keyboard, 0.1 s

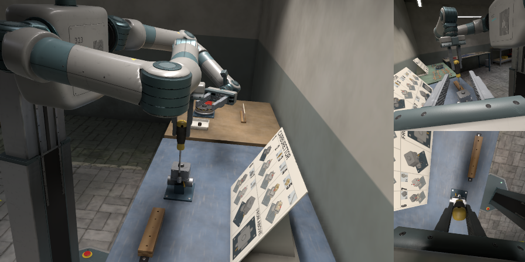R -24 406 1000, 0 100 0, -100 0 7, 33. L 59 374 1207, -45 3 -89, -89 -1 45, 56. Base. Camera 660, 2 37 93, 100 -6 0

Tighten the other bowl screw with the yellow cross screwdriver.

R> w1 q11 x33
